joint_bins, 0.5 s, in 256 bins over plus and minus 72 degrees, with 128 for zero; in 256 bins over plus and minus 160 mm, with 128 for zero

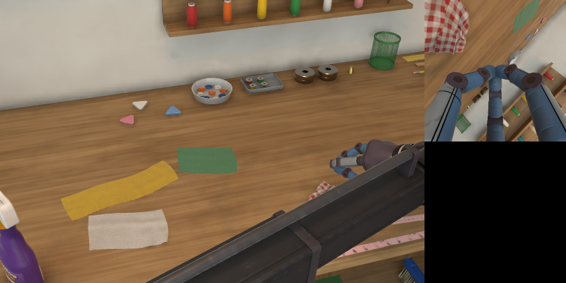R joints 26 221 220 55 -97 -95, 903 -201 918, 26 78 -57, 18 55 82, 0, tips 0 -8 147, 7 4 147, -6 3 148. Torso joints 579. Camera 84 -362 1580, 69 39 -60, 49 -87 0

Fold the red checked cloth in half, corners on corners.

123 127 127 106 134 132 67 128 108 129 146 139 129 109 139 129 129
